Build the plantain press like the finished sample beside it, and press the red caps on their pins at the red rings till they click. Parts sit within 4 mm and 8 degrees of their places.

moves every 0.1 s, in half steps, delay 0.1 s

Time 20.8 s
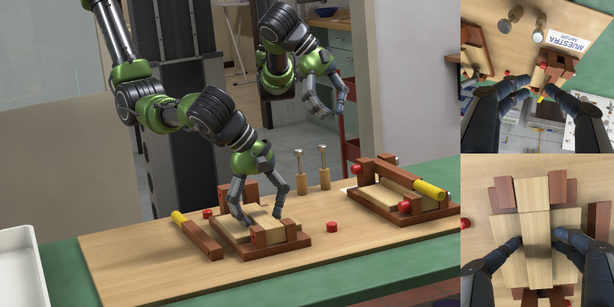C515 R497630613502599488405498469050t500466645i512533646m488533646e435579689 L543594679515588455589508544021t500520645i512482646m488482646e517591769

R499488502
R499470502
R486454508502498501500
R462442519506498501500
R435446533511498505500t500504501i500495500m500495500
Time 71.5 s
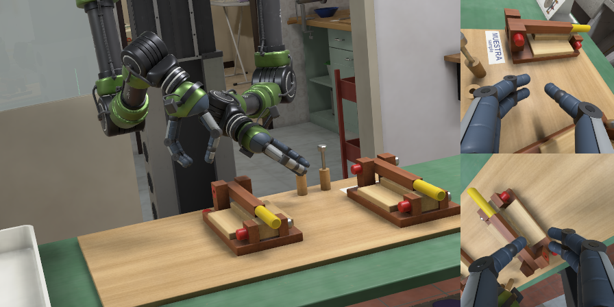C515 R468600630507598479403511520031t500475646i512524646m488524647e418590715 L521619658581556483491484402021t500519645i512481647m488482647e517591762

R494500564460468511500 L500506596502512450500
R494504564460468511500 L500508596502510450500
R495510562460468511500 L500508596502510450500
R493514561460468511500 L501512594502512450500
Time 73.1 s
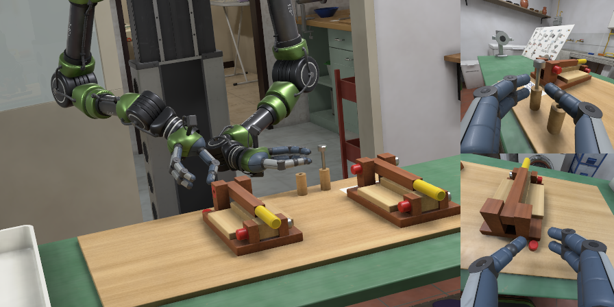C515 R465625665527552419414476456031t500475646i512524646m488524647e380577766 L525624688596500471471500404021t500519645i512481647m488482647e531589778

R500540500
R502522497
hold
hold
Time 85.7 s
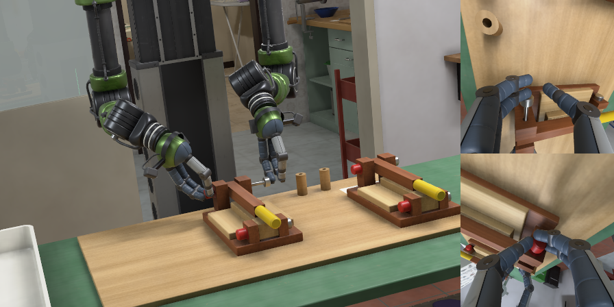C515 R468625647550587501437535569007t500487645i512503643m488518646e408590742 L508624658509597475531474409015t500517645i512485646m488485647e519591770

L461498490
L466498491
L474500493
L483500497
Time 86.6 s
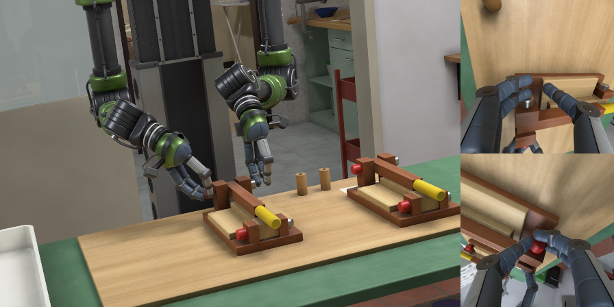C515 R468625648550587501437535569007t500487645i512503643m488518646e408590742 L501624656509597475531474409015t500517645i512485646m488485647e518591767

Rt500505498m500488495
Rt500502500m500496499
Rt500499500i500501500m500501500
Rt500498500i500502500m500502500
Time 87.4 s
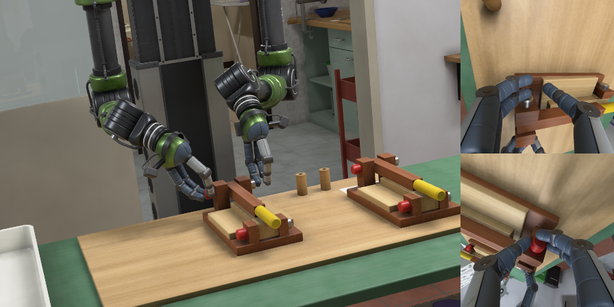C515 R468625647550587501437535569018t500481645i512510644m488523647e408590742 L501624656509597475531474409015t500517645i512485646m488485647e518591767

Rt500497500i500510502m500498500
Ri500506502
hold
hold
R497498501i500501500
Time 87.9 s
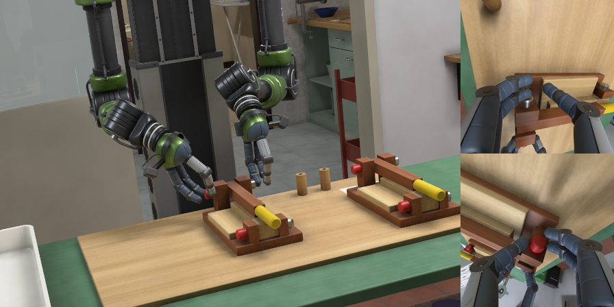C515 R468625647550587501437535569025t500478645i512520647m488521647e408590742 L501624656509597475531474409015t500517645i512485646m488485647e518591767

R488498497i500501500
R475498494
R466500498
R462500505
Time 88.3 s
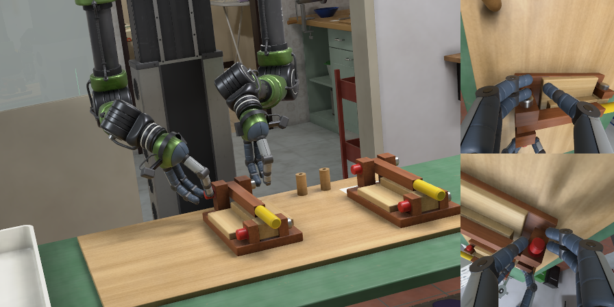C515 R465625647550587501437535569026t500478645i512521647m488521647e409590742 L501624656509597475531474409015t500517645i512485646m488485647e518591767

R466502517
R474502527
R485502528
R496500526
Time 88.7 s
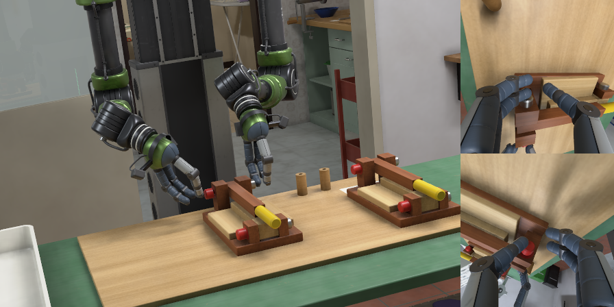C515 R461626650550587501437535569026t500478645i512521647m488521647e409589746 L501624656509597475531474409015t500517645i512485646m488485647e518591767

R506500518
R510498511
R512500507 L496500500
R512500507 L492498498
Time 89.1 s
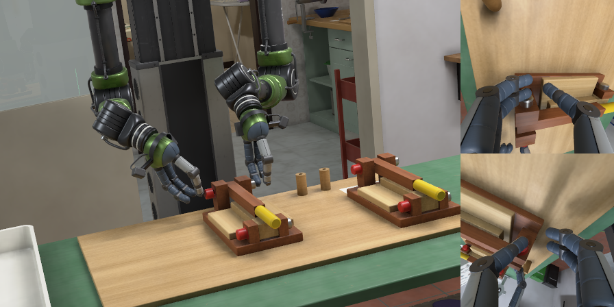C515 R462626652550587501437535569026t500478645i512521647m488521647e409589748 L501624656509597475531474409015t500517645i512485646m488485647e518591766

R512500507 L489498498
R514500508t500499501 L487498499
R515500509 L485498498
R517500510t500496502 L483498497
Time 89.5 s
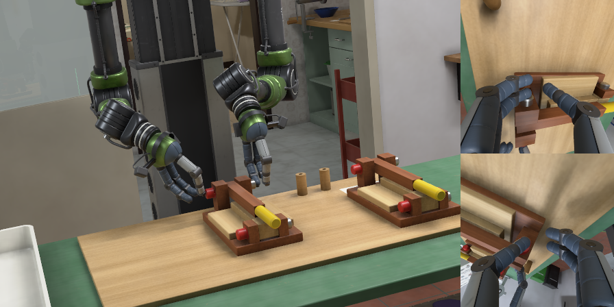C515 R463626651549587500437535570021t500482644i512521647m488521647e408589748 L501624656509597476531474408015t500517645i512485646m488485646e518591766

Rt500494502 L483498497
Rt500492503 L483498497
Rt500490503
Rt500489504 Li500500501
Rt500487504 Lm500499501
Rt500486504
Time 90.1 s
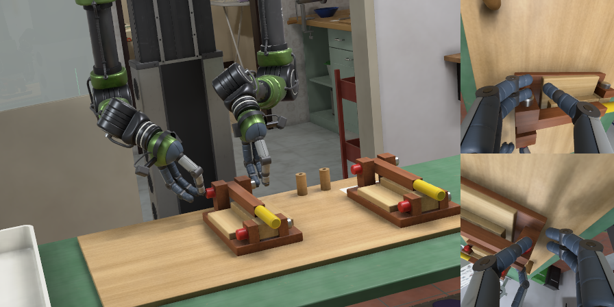C515 R463625651549587500438535570020t500483644i512521647m488521647e408589749 L500624656510597476530474408015t500517645i512484647m488485646e518591766

Rt500485504 Lm500498501
R510502511t500484504 L488498497
R506502509t500483504 L491498499
R503502507t500483504 L496498500
R500502504t500483504 L499498502m500497501
R499502502t500484503 L502498501
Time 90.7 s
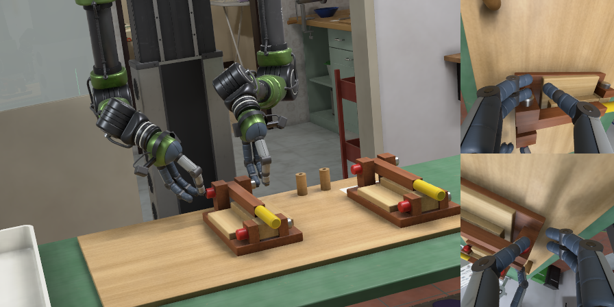C515 R463625652549587500438535570025t500479645i512521647m488521647e408589749 L501624656509597476530474408015t500517645i512485647m488485647e518591766

R496500500 L505496503m500498500
R490492497 L511490505
R480478495t500487501i500505500m500505500 L521478508t500504501i500495500m500494500
R467450489t500482498i500513500m500513500 L536450515t500513500i500487499m500485499
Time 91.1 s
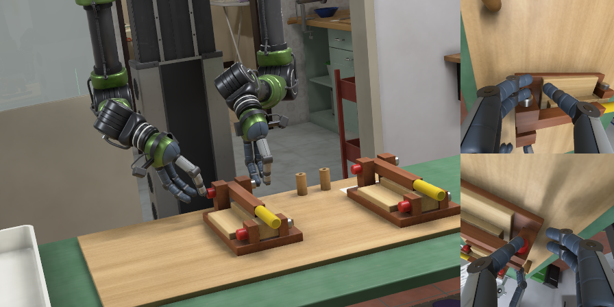C515 R461625652550587501437535570037t500467648i512521647m488521647e409589748 L502623656509597475531474408016t500517645i512485647m488483647e518591767

R452424487t500493498i500514500m500514500 L549424520t500519500i500481499m500481499
R445400483t500502498 L556400523i500484500m500486500
R442390483t500507499 L559390522m500493500
R448398485 L551400520i500496500
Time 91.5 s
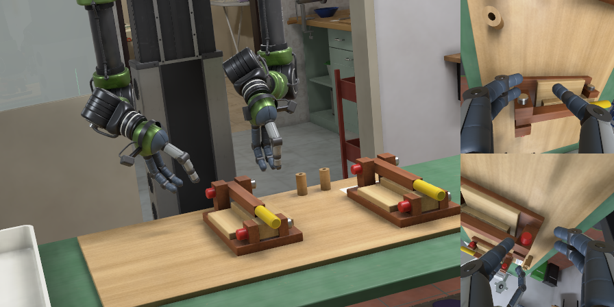C515 R455614649550587501437535569058t500459646i512534647m488534647e411590744 L509612659508597475531474409052t500535645i512467647m488465646e518591768

R458416488 L540418515
R473446495 L526446511
hold
hold
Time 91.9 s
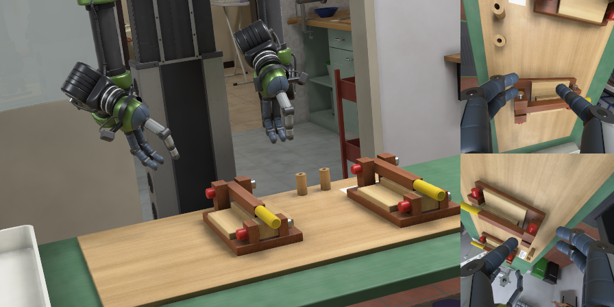C515 R448601647550587501437535569056t500463645i512535647m488535647e412590739 L515600661508597475531474409055t500536645i512465647m488464646e517591766

R499496502
hold
hold
hold
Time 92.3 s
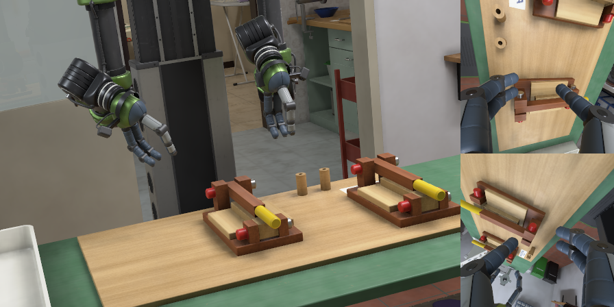C515 R448601647550587501437535569055t500463645i512535647m488535647e412590739 L516599661509597475531474409055t500536645i512465647m488464646e517591766

hold
hold
hold
hold
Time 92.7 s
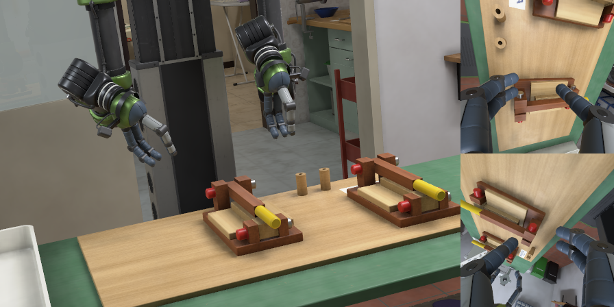C515 R448601647550587501437535569055t500463645i512535647m488535647e412590739 L516599661509597475531474409055t500536645i512465647m488464646e517591766

hold
hold
hold
hold
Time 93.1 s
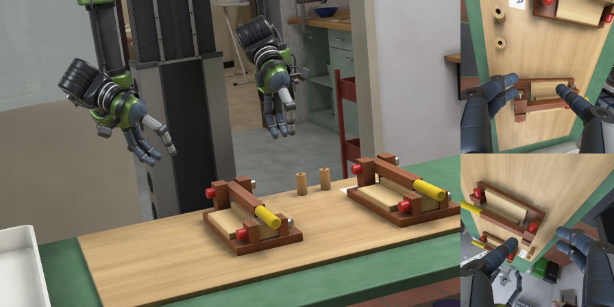C515 R448601647550587501437535569055t500463645i512535647m488535647e412590739 L516599661509597475531474409055t500536645i512465647m488464646e517591766

done
